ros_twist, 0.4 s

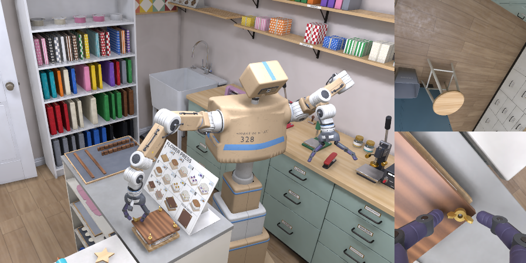R 262 -680 941, -1 0 -100, -47 -88 0, 40, tips 0 -29 146, 0 28 146. L 420 205 1192, 42 7 -91, 68 63 37, 126, tips 0 101 127, 0 -100 130. Base. Camera 1432 -863 2031, -82 32 -48, 34 94 5

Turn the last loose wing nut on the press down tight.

right_twist: {linear: {x: 0.000, y: 0.000, z: 0.000}, angular: {x: 0.01, y: 0.00, z: 1.30}}
right_gripper: {position: 0.041}
right_thumb: {thumb_x: 0.000, thumb_y: 0.000, thumb_z: 0.000}
right_index: {index_x: 0.000, index_y: 0.000, index_z: 0.000}
left_twist: {linear: {x: 0.000, y: 0.000, z: 0.000}, angular: {x: 0.00, y: 0.00, z: 0.00}}
left_gripper: {position: 0.126}
left_thumb: {thumb_x: 0.000, thumb_y: 0.000, thumb_z: 0.000}
left_index: {index_x: 0.000, index_y: 0.000, index_z: 0.000}
cmd_vel: {linear: {x: 0.000, y: 0.000}, angular: {z: 0.000}}
